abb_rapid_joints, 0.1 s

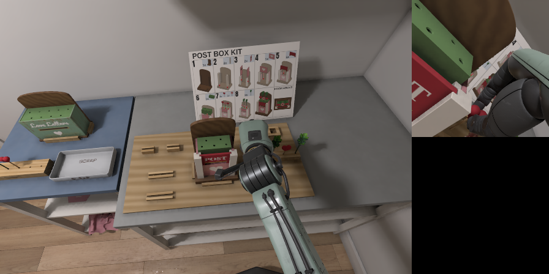R joints -1 -4 98 -33 -45 26, 608 -76 933, 26 -29 -92, 91 -24 33, 1, tips 19 40 149, 22 67 150, 8 53 77, -13 50 69. Torso joints 815. Base. Camera 283 143 1506, 56 -12 -82, -28 -96 -5
MoveAbsJ [-0.5,-4.2,98.3,-33.4,-44.7,26.4], vmax, fine, tool0;
g_MoveTo 0.6;
Set_thumb [19.5,40.4,148.6];
Set_index [21.7,67.3,150.3];
Set_middle [7.8,53.0,77.1];
Set_ring [-13.4,49.8,69.2];
Set_torso [814.7];
Set_base [0.0,0.0,0.0];

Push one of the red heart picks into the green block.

MoveAbsJ [-2.3,-4.1,105.8,-31.4,-52.2,22.9], vmax, fine, tool0;
g_MoveTo 0.0;
Set_thumb [20.5,50.5,145.6];
Set_index [22.9,58.2,147.3];
Set_middle [7.8,53.7,76.1];
Set_ring [-13.4,50.5,68.0];
